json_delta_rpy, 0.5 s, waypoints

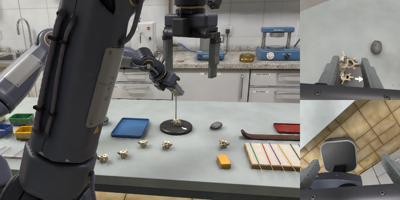R 443 -184 365, 0 0 -100, 0 -100 0, 110. L 795 122 172, 73 -8 -68, -11 -99 0, 39. Camera -86 -553 506, 69 65 -32, 68 -74 -3

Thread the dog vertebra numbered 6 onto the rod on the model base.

{"right": {"position": {"x": 0.1, "y": 0.0, "z": -0.1}}, "left": {"position": {"x": -0.1, "y": -0.3, "z": -85.1}, "rotation": {"roll": -0.1, "pitch": 0.0, "yaw": -0.2}, "grip": 0.27}}
